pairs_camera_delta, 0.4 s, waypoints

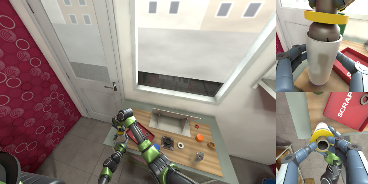R -148 303 804, 0 75 66, 97 17 -19, 21, tips 0 -20 145, 12 19 146, -12 19 146. L -146 378 868, -12 -52 85, 99 -8 9, 55, tips 0 35 144, 12 -36 147, -12 -37 146. Base. Camera 982, 0 -75 -66

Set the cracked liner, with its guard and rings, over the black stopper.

R: position x=+0 y=-1 z=+1 rotation rx=+0.1 ry=+0.1 rz=-0.1 grip=-15 thumb thumb_x=+0 thumb_y=+13 thumb_z=-5 index index_x=+0 index_y=-12 index_z=-4 middle middle_x=+0 middle_y=-12 middle_z=-4 | L: position x=-1 y=+7 z=+3 rotation rx=-0.8 ry=-0.1 rz=+0.0 grip=-15 thumb thumb_x=+0 thumb_y=-32 thumb_z=-11 index index_x=+0 index_y=+30 index_z=-8 middle middle_x=+0 middle_y=+30 middle_z=-8 | base forward=+0 left=+0 turn_left=+0.0
